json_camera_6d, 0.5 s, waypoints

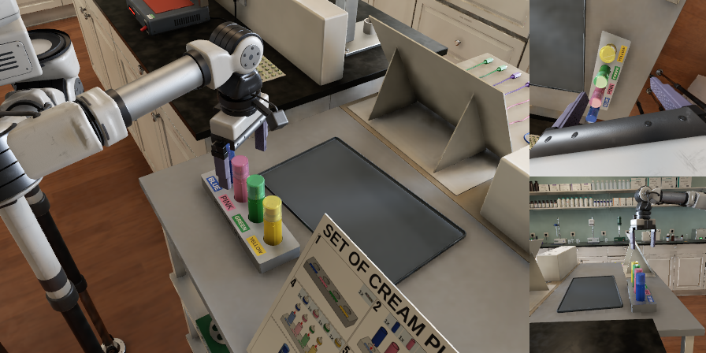R -38 -26 874, 2 74 67, -51 59 -63, 110. Base. Camera 1654, -3 -74 -67
{"arm": {"position": [-0.038, -0.026, 0.874], "rotation": [0.859, 0.330, -0.391, -0.512, 0.586, -0.628], "gripper": 0.110}, "base": [0.000, 0.000, 0.000]}

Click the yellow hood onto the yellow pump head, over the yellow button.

{"arm": {"position": [-0.044, -0.027, 0.876], "rotation": [0.859, 0.334, -0.388, -0.511, 0.586, -0.629], "gripper": 0.110}, "base": [0.000, 0.000, 0.000]}
